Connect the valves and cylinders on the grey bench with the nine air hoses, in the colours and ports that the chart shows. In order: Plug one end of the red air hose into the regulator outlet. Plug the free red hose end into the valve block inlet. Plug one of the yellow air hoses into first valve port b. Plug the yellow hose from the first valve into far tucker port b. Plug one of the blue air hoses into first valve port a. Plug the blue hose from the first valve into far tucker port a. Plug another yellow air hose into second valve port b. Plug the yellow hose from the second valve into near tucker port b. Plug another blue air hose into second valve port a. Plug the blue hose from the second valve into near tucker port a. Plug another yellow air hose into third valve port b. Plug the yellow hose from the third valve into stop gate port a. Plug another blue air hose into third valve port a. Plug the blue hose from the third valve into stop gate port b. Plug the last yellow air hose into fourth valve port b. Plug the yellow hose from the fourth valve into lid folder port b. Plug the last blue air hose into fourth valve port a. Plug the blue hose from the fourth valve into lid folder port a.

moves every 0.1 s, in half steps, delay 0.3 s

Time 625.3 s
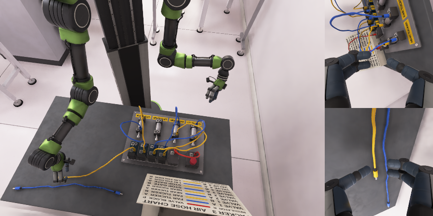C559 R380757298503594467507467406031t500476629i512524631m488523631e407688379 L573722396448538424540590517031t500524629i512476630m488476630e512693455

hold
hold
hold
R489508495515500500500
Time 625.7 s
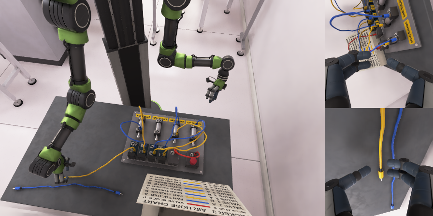C559 R379759299502597476507476403031t500476629i512524631m488523631e407687376 L573722396448538424540590517031t500524629i512476630m488476630e512693455

R478518489529502503500
R470524482539504502500
R469526484539504502500
R478526489529504501500
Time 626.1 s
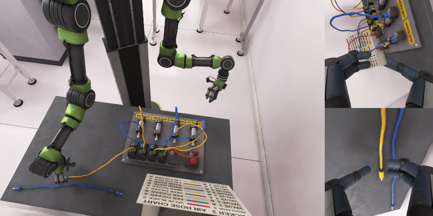C559 R379760299502598479507479402031t500476629i512524631m488523631e405684371 L574722396448538424540590517031t500524629i512476630m488476630e512693455

R488524498516502501500
R497520503
R501512504
R501506504
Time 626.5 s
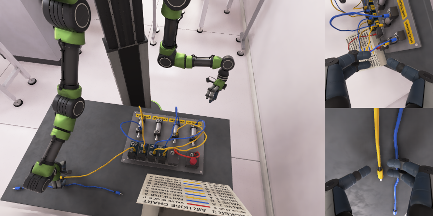C559 R374765296500600499505499400031t500476629i512524631m488523631e399673353 L573722396448538424540590517031t500524629i512476630m488476630e512693455

R501504503
hold
Rt500504501i500496500m500496500
Ri500495500m500495500
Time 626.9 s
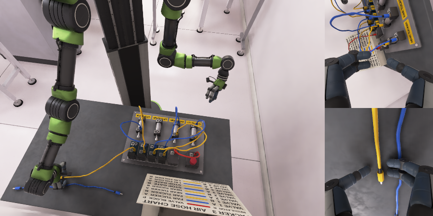C559 R374767297500600500505500400031t500476629i512524631m488523631e399670351 L573722396448538424540590517031t500524629i512476630m488476630e512693455

Ri500495500m500495500
Rt500505500i500495500m500495500
Rt500505500i500495500m500495500
Ri500495500m500495500
